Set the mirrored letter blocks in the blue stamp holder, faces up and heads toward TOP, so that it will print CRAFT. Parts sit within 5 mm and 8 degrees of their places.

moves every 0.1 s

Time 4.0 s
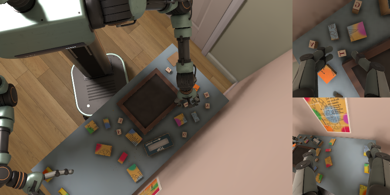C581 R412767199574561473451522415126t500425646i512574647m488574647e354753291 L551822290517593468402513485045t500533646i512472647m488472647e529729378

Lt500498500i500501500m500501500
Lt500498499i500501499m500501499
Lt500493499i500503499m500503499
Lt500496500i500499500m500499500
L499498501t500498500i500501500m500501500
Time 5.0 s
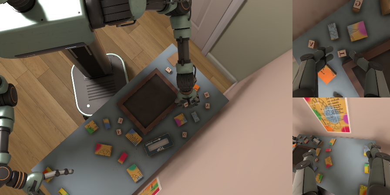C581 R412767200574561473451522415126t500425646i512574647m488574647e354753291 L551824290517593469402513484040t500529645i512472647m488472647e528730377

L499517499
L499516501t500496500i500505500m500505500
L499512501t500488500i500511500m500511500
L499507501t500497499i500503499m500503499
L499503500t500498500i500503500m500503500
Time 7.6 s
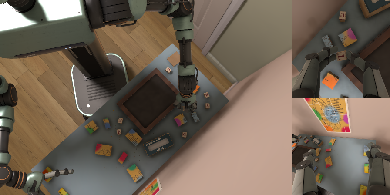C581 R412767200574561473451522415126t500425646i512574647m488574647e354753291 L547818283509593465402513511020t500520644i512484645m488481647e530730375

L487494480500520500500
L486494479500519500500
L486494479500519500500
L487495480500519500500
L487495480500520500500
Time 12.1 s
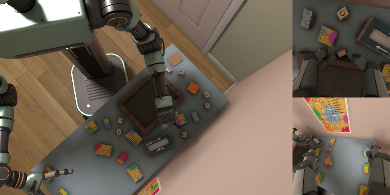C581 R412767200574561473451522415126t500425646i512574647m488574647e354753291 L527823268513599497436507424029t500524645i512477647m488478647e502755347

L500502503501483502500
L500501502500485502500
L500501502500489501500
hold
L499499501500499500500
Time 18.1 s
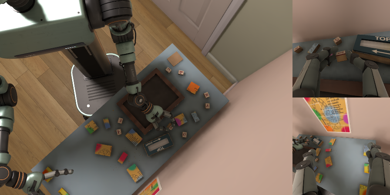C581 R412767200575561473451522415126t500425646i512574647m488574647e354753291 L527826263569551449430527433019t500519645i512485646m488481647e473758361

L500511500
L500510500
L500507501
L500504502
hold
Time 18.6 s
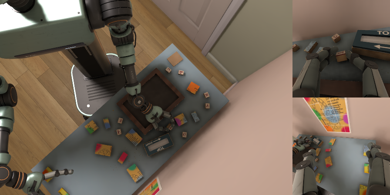C581 R412767199575561473451522415126t500425646i512574647m488574647e354753291 L527830262569550449431527433019t500519645i512485646m488481646e473759359

hold
hold
Lt500498500m500503500
Lt500499500m500501500
Lt500501500i500498500m500499500
Lt500503499i500497500m500497499
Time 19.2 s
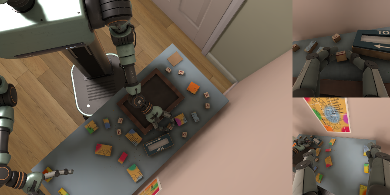C581 R412767199575561473451522415126t500425646i512574647m488574647e354753291 L527830263569550449431527433021t500520646i512484646m488480647e473759359

Lt500504499i500495500m500496499
Lt500506500i500493500m500495500
Lt500504500i500493500
Lm500498500
Lt500501500i500497501
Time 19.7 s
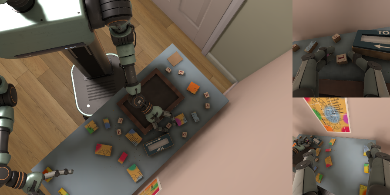C581 R412767199575561473451522415126t500425646i512574647m488574647e354753291 L527830263569550449431527433034t500526645i512475646m488475646e473759359

hold
L499498501
L499496501
L500492501t500503500i500497500m500497500
L500486501
L500486501501500502500
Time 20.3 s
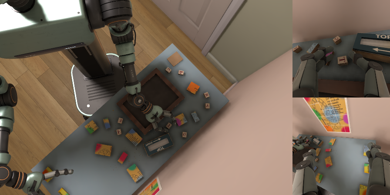C581 R412767199575561473451522415126t500425646i512574647m488574647e354753291 L527826263569551449431527433038t500528645i512473647m488473646e473758361

L500491501504500505500
L502495500507500509500
L502496499510500513500
L501496499511500515500
L501496499512500516500
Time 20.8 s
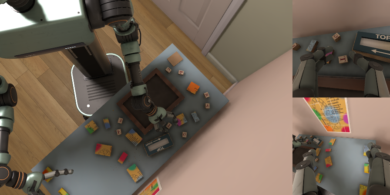C581 R412767199575561473451522415126t500425646i512574647m488574647e354753291 L528824262557571459426523437040t500529645i512472647m488472646e478758361

L500497500512499517500
L500497499512499517500
L501497499512500516500
L501496499512500516500
L501496500512500516500
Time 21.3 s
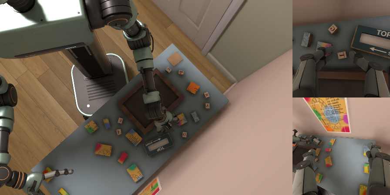C581 R412767199575561473451522415126t500425646i512574647m488574647e354753291 L528824262533592478420514441040t500529645i512472647m488472646e491758354

L501496499512500516500
L501497499512499516500
L501498499512499516500
L501498500510500515500
L501497500508500512500
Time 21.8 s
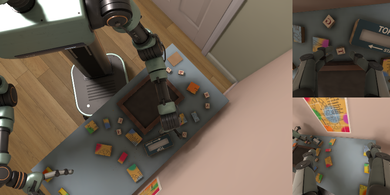C581 R412767199574561473451522415126t500425646i512574647m488574647e354753291 L528823262506600498418504443040t500529645i512472647m488472646e503754341

L501497500506500508500
hold
hold
hold
L500507501
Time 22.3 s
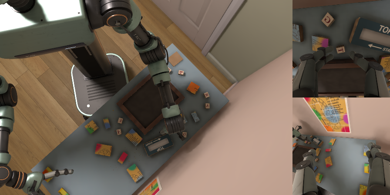C581 R412767200575561473451522415126t500425646i512574647m488574647e354753291 L528823262501600502418502443040t500529645i512472647m488472646e505753337

L501514501
L500517501
L500515500t500496500i500505500m500504500
L500511500t500489500i500512500m500511500
L500507501t500497500i500503500m500502500
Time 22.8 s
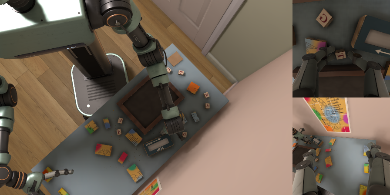C581 R412767199574561473451522415126t500425646i512574647m488574647e354753291 L528831262501600502418502443028t500523645i512478647m488478647e503754334

L499503501t500498500i500503500m500502500
Lt500496500i500504500m500505500
Lt500496499i500504499m500504499
Lt500498500i500504500m500503500
Lt500499500
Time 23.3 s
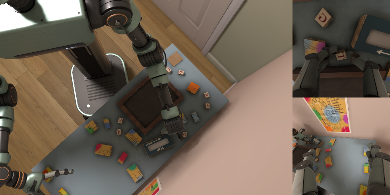C581 R412767200574561473451522415126t500425646i512574647m488574647e354753291 L528831262502600502418502443022t500521645i512482647m488480646e503754334

Lt500496499i500503499m500503499
L500495501
L500491501t500496499i500503499m500504499
L500485501
L499481501
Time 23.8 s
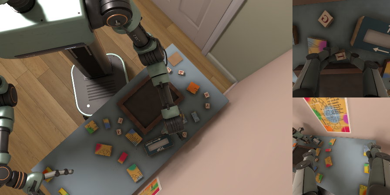C581 R412767200575561473451522415126t500425646i512574647m488574647e354753291 L528827262502600502418502443019t500519645i512486646m488480647e504753335

L499480501m500505499
L499482501
L500489501
L500496501
hold
hold
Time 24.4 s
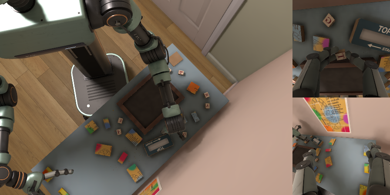C581 R412767200574561473451522415126t500425646i512574647m488574647e354753291 L528821262502600502418502443019t500519645i512486646m488480647e505753337

L498498504500496500500
L497496508500491500500
L495493511500487500500
L493491511500484500500
L492490505500482500500
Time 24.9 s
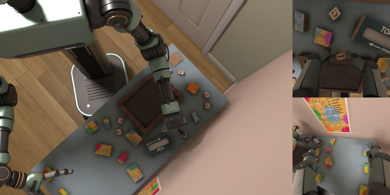C581 R412767200575561473451522415126t500425646i512574647m488574647e354753291 L526819265501600502429502430019t500519645i512486646m488480647e506753341

L492488496500482500500
L493490487501482500500
L495493482501482500500
L498496481500483500500
L499497481500483500500
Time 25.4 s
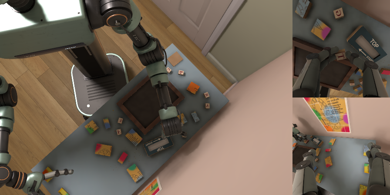C581 R412767199574561473451522415126t500425646i512574647m488574647e354753291 L524816259500600503456503410019t500519645i512486646m488480647e503753334

L500498481500482500500
L500499481500482500500
L501500482499482499500
L501500482499482499500
L501501483500482500500
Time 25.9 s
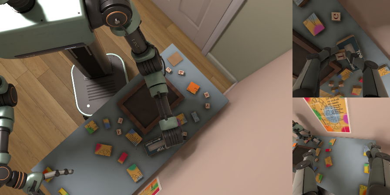C581 R412767200574561473451522415126t500425646i512574647m488574647e354753291 L524816248500600503488503401019t500519645i512486646m488480647e501752323

L502501487500483500500
L502501491500486500500
L501500495499490500500
L500499498499494500500
hold
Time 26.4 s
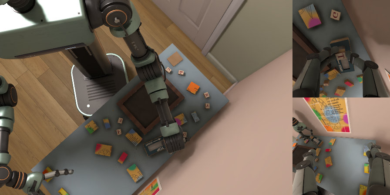C581 R412767199574561473451522415126t500425646i512574647m488574647e354753291 L525817243499600503510503401019t500519645i512486646m488480647e501750318

L499499501
hold
hold
L498501501501502501500
L497504501502503501500
L497507500
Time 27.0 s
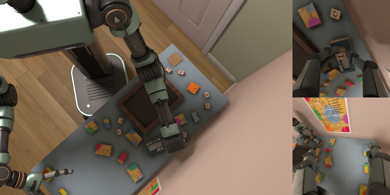C581 R412767200574561473451522415126t500425646i512574647m488574647e354753291 L524818243498600504509504400019t500519645i512486646m488480647e501749317

L498510501
L500509501500500500500
L500508501
L500506501
L500504501
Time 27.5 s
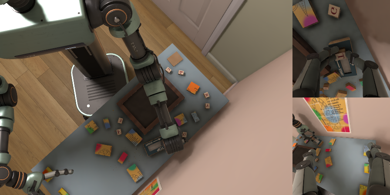C581 R412767199574561473451522415126t500425646i512574647m488574647e354753291 L524823243498600505508505400019t500519645i512486646m488480647e500749315

hold
hold
hold
L500499501
L501500501
hold
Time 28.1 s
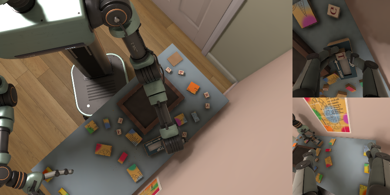C581 R412767200575561473451522415126t500425646i512574647m488574647e354753291 L524823243498600505508505400019t500519645i512486646m488480647e500749315

Lt500496499
hold
hold
hold
hold
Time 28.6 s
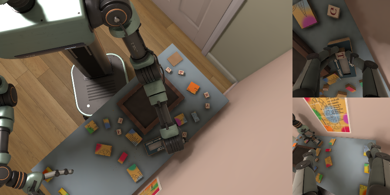C581 R412767200575561473451522415126t500425646i512574647m488574647e354753291 L524823243498600505508505400018t500518645i512486646m488480647e500749315

hold
L502499502500499500500
L503498503500498500500
Lt500498499m500504499
hold
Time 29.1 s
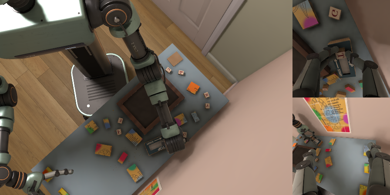C581 R412767199575561473451522415126t500425646i512574647m488574647e354753291 L525823244498600505510505401018t500518645i512486646m488480647e501749315

L500499501
hold
hold
hold
hold
